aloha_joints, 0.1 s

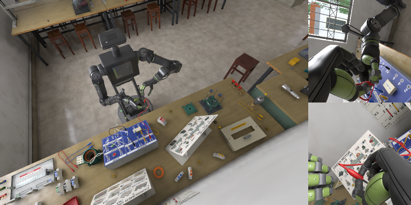R joints 9 11 -32 131 7 -43 93, 436 46 1056, 30 95 -6, 95 -29 8, 0, tips 18 36 106, 19 56 107, 7 45 62, -10 43 56, -22 42 51. L joints 61 49 -38 121 110 -67 -64, 394 72 1106, 45 -46 -77, 49 85 -22, 25, tips 15 -27 124, 21 -67 126, 4 -67 125, -13 -67 122, -28 -69 109. Torso joints 413. Base. Camera 993 -127 2018, -47 20 -86, 46 89 -4
[1.069, 0.857, -0.669, 2.112, 1.914, -1.161, -1.120, 0.26, 0.015, -0.027, 0.124, 0.021, -0.067, 0.126, 0.004, -0.067, 0.125, -0.013, -0.067, 0.122, -0.028, -0.069, 0.109, 0.163, 0.183, -0.565, 2.288, 0.118, -0.742, 1.629, 0.00, 0.018, 0.036, 0.106, 0.019, 0.056, 0.107, 0.007, 0.045, 0.062, -0.010, 0.043, 0.056, -0.022, 0.042, 0.051, 0.413, 0.000, 0.000, 0.000]

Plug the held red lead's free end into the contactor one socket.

[1.068, 0.857, -0.669, 2.112, 1.914, -1.161, -1.121, 0.26, 0.015, -0.027, 0.124, 0.021, -0.067, 0.125, 0.004, -0.068, 0.125, -0.013, -0.068, 0.122, -0.028, -0.068, 0.109, 0.162, 0.184, -0.563, 2.287, 0.120, -0.742, 1.627, 0.00, 0.020, 0.047, 0.100, 0.021, 0.047, 0.102, 0.007, 0.045, 0.063, -0.010, 0.043, 0.055, -0.021, 0.041, 0.051, 0.413, 0.000, 0.000, 0.000]
